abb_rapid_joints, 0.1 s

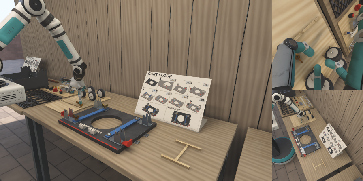R joints 7 34 117 65 41 -61, 566 93 95, 18 58 -80, 98 -6 18, 34, tips 0 -25 132, 113 -36 129, 15 20 132, -15 20 133, -112 -37 129. Torso joints 693. Base. Camera -150 -1007 464, 77 57 -28, 60 -80 1
MoveAbsJ [6.5,34.4,116.6,64.6,41.1,-61.4], vmax, fine, tool0;
g_MoveTo 34.1;
Set_thumb [0.0,-25.3,132.2];
Set_index [112.6,-36.4,128.9];
Set_middle [14.8,20.0,132.5];
Set_ring [-14.8,20.1,132.7];
Set_little [-112.5,-36.8,129.4];
Set_torso [692.6];
Set_base [0.0,0.0,0.0];

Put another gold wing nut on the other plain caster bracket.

MoveAbsJ [6.5,35.9,116.0,65.7,40.8,-62.8], vmax, fine, tool0;
Set_thumb [0.0,-24.8,132.2];
Set_index [112.3,-36.5,128.9];
Set_middle [14.1,20.3,132.4];
Set_ring [-14.9,20.2,132.6];
Set_little [-113.0,-37.2,128.9];
Set_base [0.0,0.1,0.0];
